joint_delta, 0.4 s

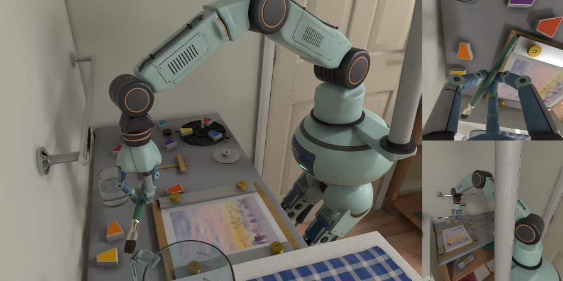R joints -17 47 65 2 59 -151, 596 206 921, 1 8 -100, -97 24 1, 7, tips 0 -18 147, 7 4 143, -7 5 143. Torso joints 275. Base. Camera 598 806 1425, -23 -83 -51, -96 26 0

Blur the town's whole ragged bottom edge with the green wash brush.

R498592437469482433493t500520489i498490496m500490497 B500500500
